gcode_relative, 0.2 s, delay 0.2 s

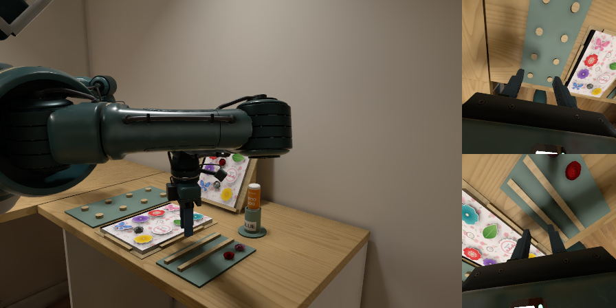R 381 -160 55, 1 1 -100, -53 -85 -1, 34. L 421 231 172, 0 -1 -100, -1 -100 1, 57. Base. Camera -149 -717 419, 76 61 -23, 63 -78 2

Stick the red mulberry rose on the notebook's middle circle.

T1 G91 G1 X9.7 Y-39.7 Z-2.9 A-0.1 B0.4 C7.4 S33.7
